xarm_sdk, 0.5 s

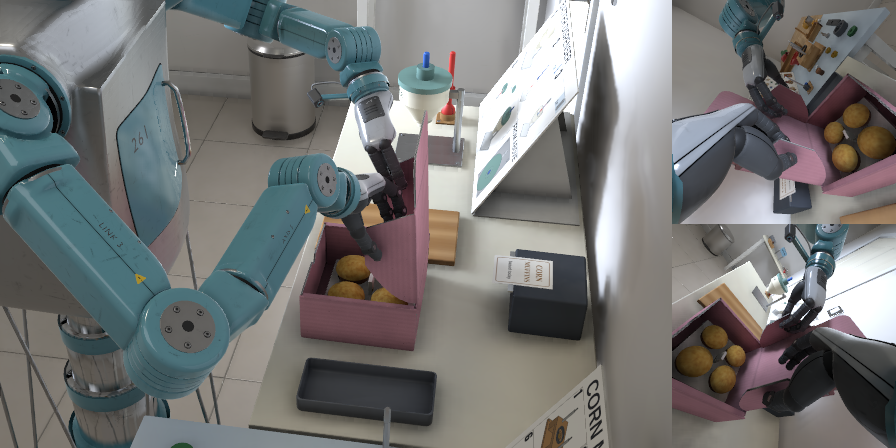R 447 7 1008, 40 10 -91, 26 94 21, 49, tips 16 15 124, 21 79 126, 4 80 125. L 451 140 1009, 39 -13 -91, -17 96 -22, 0, tips 16 -37 122, 20 -49 123, 4 -51 123. Base. Camera 518 -1046 1785, -11 81 -58, 99 13 0
right.set_servo_cartesian([446.5, 7.0, 1008.2, 167.0, 20.5, 160.1])
right.set_gripper_position(436)
right.move_thumb(15.6, 15.1, 124.5)
right.move_index(20.9, 79.0, 125.5)
right.move_middle(3.6, 79.7, 125.3)
left.set_servo_cartesian([451.4, 140.1, 1009.4, -166.7, 20.8, -165.1])
left.set_gripper_position(0)
left.move_thumb(16.0, -37.3, 121.8)
left.move_index(19.9, -49.1, 123.0)
left.move_middle(4.4, -50.8, 123.3)
base.move(0.0, 0.0, 0.0)

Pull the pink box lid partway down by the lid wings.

right.set_servo_cartesian([446.0, 5.9, 1008.1, 167.0, 20.4, 160.1])
right.set_gripper_position(427)
right.move_thumb(15.4, 16.2, 124.5)
right.move_index(20.9, 79.2, 125.6)
right.move_middle(3.5, 79.9, 125.3)
left.set_servo_cartesian([451.1, 142.9, 1007.4, -166.8, 20.7, -165.1])
left.move_thumb(16.4, -35.0, 123.0)
left.move_index(20.6, -48.5, 122.9)
left.move_middle(4.4, -51.5, 124.5)
